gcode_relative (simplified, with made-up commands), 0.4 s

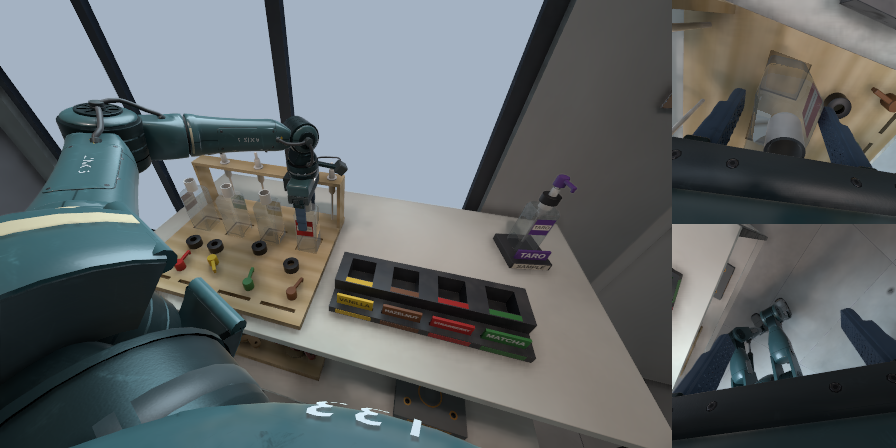R 339 -351 1151, 0 0 -100, -34 -94 0, 110. L 449 440 921, 0 1 -100, -87 -50 0, 76. Base. Head 39 40. Camera 95 54 1334, 59 48 -65, 64 -77 0

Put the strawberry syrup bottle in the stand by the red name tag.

T2 G91 G1 X0.1 Y-0.1 Z-0.4 A0.0 B0.0 C0.0 S36.0
